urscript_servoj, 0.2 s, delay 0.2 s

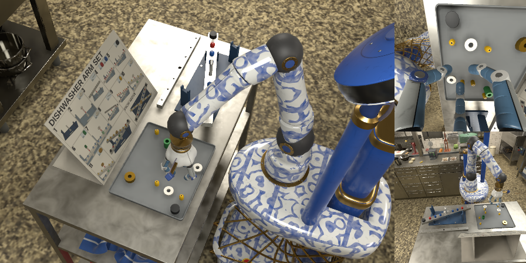R joints 15 12 50 125 -13 49 72, 357 176 89, 0 -1 -100, 87 -48 0, 36, tips 0 -26 147, 23 13 147, -23 13 146. Torso joints 524. Base. Camera 82 838 1360, 18 -53 -83, -93 -37 3
servoj([0.2618, 0.2103, 0.8753, 2.1731, -0.2214, 0.8506, 1.2570])
rq_move(190)
set_thumb([0.000, -0.026, 0.147])
set_index([0.023, 0.013, 0.147])
set_middle([-0.023, 0.013, 0.146])
set_torso([0.524])
set_base([0.000, 0.000, 0.0000])

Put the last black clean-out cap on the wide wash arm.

servoj([-0.0075, 0.3976, 0.8584, 2.0791, -0.3978, 0.8407, 1.3747])
set_base([0.000, 0.000, 0.0001])
